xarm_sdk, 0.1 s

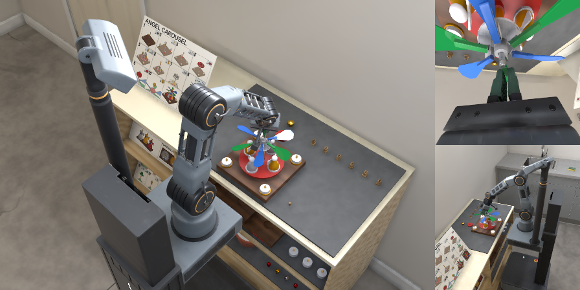R 465 45 190, 38 25 -89, -52 85 1, 7. Base. Camera -457 -639 1421, 46 46 -76, 69 -72 -2
arm.set_servo_cartesian([465.4, 45.4, 189.8, 179.2, 27.1, -148.7])
arm.set_gripper_position(62)
base.move(0.0, 0.0, 0.0)

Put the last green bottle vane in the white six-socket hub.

arm.set_servo_cartesian([465.4, 45.5, 186.7, 179.2, 27.1, -148.8])
arm.set_gripper_position(53)
